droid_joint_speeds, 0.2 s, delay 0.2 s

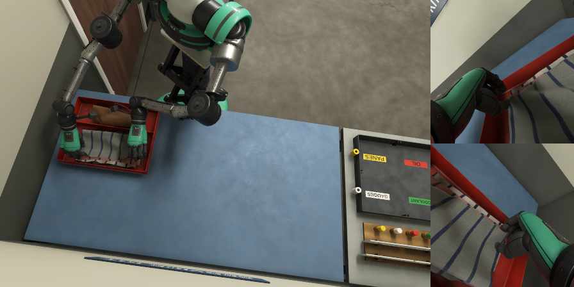R joints 75 -5 -86 14 99 -44 -34, 665 -17 870, -4 -4 -100, 73 68 -6, 16, tips 15 31 124, 21 62 125, 4 63 125, -12 63 121, -28 65 109. L joints 81 28 -116 97 21 -96 128, 526 163 878, 32 26 -91, -70 -58 -41, 19, tips 15 -30 124, 21 -64 125, 4 -64 125, -13 -64 122, -28 -66 110. Torso joints 327. Base. Camera 652 630 2083, -31 -19 -93, -67 74 7

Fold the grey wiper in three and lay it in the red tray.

[-0.02, 0.44, 0.18, 0.80, -0.36, 0.20, 0.37, 0.80, 0.000, -0.006, 0.000, -0.001, 0.005, 0.002, 0.000, 0.005, -0.002, 0.000, 0.000, 0.000, 0.000, 0.006, 0.000, 0.17, 0.19, 0.02, 0.29, 0.04, 0.05, -0.14, 0.77, 0.000, 0.000, 0.000, 0.000, 0.000, 0.000, 0.000, -0.007, 0.000, 0.001, -0.006, -0.001, 0.000, 0.000, 0.000, -0.011, 0.000, 0.000, 0.00]
